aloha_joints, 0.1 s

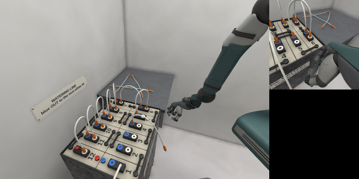R joints -49 36 135 -27 57, 326 366 939, -25 48 -84, 97 10 -23, 16, tips 17 25 107, 17 68 108, 6 44 74. Torso joints 744. Base. Camera -173 637 1479, 83 -11 -54, -13 -99 -1
[-0.861, 0.636, 2.360, -0.478, 0.989, 0.17, 0.017, 0.025, 0.107, 0.017, 0.068, 0.108, 0.006, 0.044, 0.074, 0.744, 0.000, 0.000, 0.000]

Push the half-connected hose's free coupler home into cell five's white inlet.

[-0.824, 0.596, 2.414, -0.369, 0.936, 0.17, 0.017, 0.025, 0.107, 0.017, 0.069, 0.108, 0.006, 0.044, 0.073, 0.744, 0.000, 0.000, 0.000]
